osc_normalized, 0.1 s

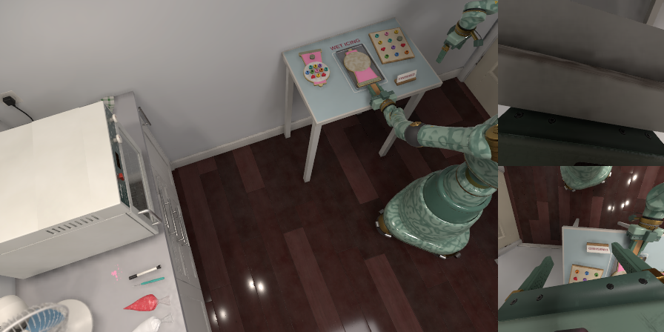R 454 -141 235, 0 0 -100, 0 100 0, 110. L 611 71 19, 95 -30 -13, 30 95 0, 28. Base. Camera 41 1092 1428, 38 -19 -91, -58 -81 -8

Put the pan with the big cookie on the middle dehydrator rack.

[0.000, 0.000, 0.000, 0.000, 0.000, 0.000, -1.00, -0.003, -0.005, 0.031, 0.000, 0.000, 0.000, 0.99, 0.000, 0.000, 0.000]
